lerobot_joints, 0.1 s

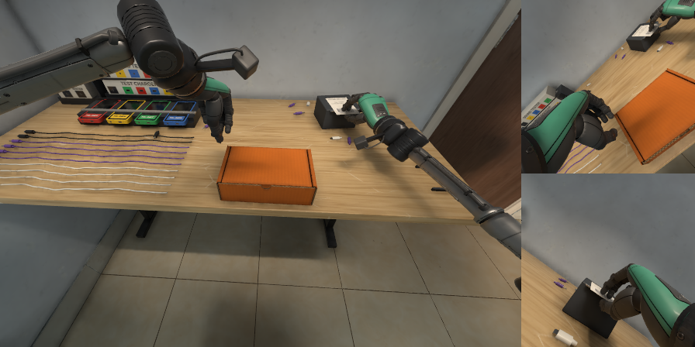R joints 57 42 -40 73 -3 -1 58, 787 -274 878, 79 20 -58, 56 13 82, 7, tips 15 35 124, 24 57 126, 6 57 125, -10 40 66, -22 39 60. L joints 104 44 -77 111 64 -79 55, 565 83 950, 2 -1 -100, -98 20 -3, 19, tips 15 -30 124, 21 -64 125, 4 -64 125, -13 -64 122, -28 -67 109. Torso joints 155. Base. Head 0 31. Camera 196 0 1195, 71 0 -71, 0 -100 0
{"right_j1.pos": 57.3, "right_j2.pos": 41.8, "right_j3.pos": -39.8, "right_j4.pos": 72.5, "right_j5.pos": -3.2, "right_j6.pos": -1.5, "right_j7.pos": 57.9, "right_grip.pos": 7, "right_thumb_x.pos": 15.3, "right_thumb_y.pos": 34.8, "right_thumb_z.pos": 124.3, "right_index_x.pos": 23.6, "right_index_y.pos": 57.0, "right_index_z.pos": 125.6, "right_middle_x.pos": 6.4, "right_middle_y.pos": 56.8, "right_middle_z.pos": 125.3, "right_ring_x.pos": -9.7, "right_ring_y.pos": 40.0, "right_ring_z.pos": 66.1, "right_little_x.pos": -21.6, "right_little_y.pos": 39.3, "right_little_z.pos": 59.7, "left_j1.pos": 104.4, "left_j2.pos": 44.3, "left_j3.pos": -76.9, "left_j4.pos": 110.8, "left_j5.pos": 63.8, "left_j6.pos": -79.4, "left_j7.pos": 55.0, "left_grip.pos": 20, "left_thumb_x.pos": 14.7, "left_thumb_y.pos": -29.8, "left_thumb_z.pos": 124.1, "left_index_x.pos": 21.1, "left_index_y.pos": -63.7, "left_index_z.pos": 125.5, "left_middle_x.pos": 4.0, "left_middle_y.pos": -63.6, "left_middle_z.pos": 125.5, "left_ring_x.pos": -12.6, "left_ring_y.pos": -64.0, "left_ring_z.pos": 121.8, "left_little_x.pos": -27.7, "left_little_y.pos": -66.5, "left_little_z.pos": 109.2, "t1.pos": 154.7, "forward.pos": 0.0, "left.pos": 0.0, "turn_left.pos": 0.0, "pan.pos": 0.1, "tilt.pos": 31.0}

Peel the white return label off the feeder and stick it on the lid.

{"right_j1.pos": 57.3, "right_j2.pos": 41.7, "right_j3.pos": -39.8, "right_j4.pos": 72.5, "right_j5.pos": -3.2, "right_j6.pos": -1.5, "right_j7.pos": 57.9, "right_grip.pos": 0, "right_thumb_x.pos": 15.4, "right_thumb_y.pos": 38.8, "right_thumb_z.pos": 124.3, "right_index_x.pos": 23.6, "right_index_y.pos": 51.0, "right_index_z.pos": 125.6, "right_middle_x.pos": 6.3, "right_middle_y.pos": 51.8, "right_middle_z.pos": 125.3, "right_ring_x.pos": -9.8, "right_ring_y.pos": 40.0, "right_ring_z.pos": 66.2, "right_little_x.pos": -21.1, "right_little_y.pos": 39.3, "right_little_z.pos": 60.3, "left_j1.pos": 104.4, "left_j2.pos": 44.3, "left_j3.pos": -76.9, "left_j4.pos": 110.7, "left_j5.pos": 63.8, "left_j6.pos": -79.4, "left_j7.pos": 55.0, "left_grip.pos": 19, "left_thumb_x.pos": 14.8, "left_thumb_y.pos": -29.7, "left_thumb_z.pos": 124.1, "left_index_x.pos": 21.1, "left_index_y.pos": -63.9, "left_index_z.pos": 125.5, "left_middle_x.pos": 4.0, "left_middle_y.pos": -64.2, "left_middle_z.pos": 125.7, "left_ring_x.pos": -12.6, "left_ring_y.pos": -64.7, "left_ring_z.pos": 121.9, "left_little_x.pos": -27.6, "left_little_y.pos": -66.7, "left_little_z.pos": 109.1, "t1.pos": 154.7, "forward.pos": 0.0, "left.pos": 0.0, "turn_left.pos": 0.0, "pan.pos": 0.1, "tilt.pos": 31.0}
